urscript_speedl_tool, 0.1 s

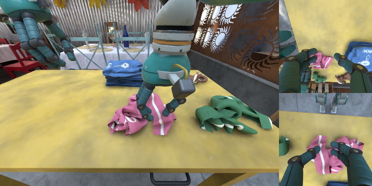R 48 178 170, -2 100 0, -99 -2 -11, 26, tips 0 -22 146, 12 21 146, -12 21 147. L -213 70 270, 25 97 0, -3 1 100, 45, tips 0 31 146, 12 -30 147, -12 -30 146. Base. Head 0 35. Camera 1058, 0 57 82, 100 0 0

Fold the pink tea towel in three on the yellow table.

speedl(in_tool([0.007, -0.009, 0.016, -0.04, 0.03, 0.20]), a=5) # right
rq_move(203) # right
set_thumb([0.000, 0.000, 0.000]) # right
set_index([0.000, 0.000, 0.000]) # right
set_middle([0.000, 0.000, 0.000]) # right
speedl(in_tool([-0.007, -0.014, 0.004, 0.05, -0.04, 0.09]), a=5) # left
rq_move(165) # left
set_thumb([0.000, 0.000, 0.000]) # left
set_index([0.000, 0.000, 0.000]) # left
set_middle([0.000, 0.000, 0.000]) # left
set_base([0.000, 0.000, 0.00])
set_head([0.00, 0.00])
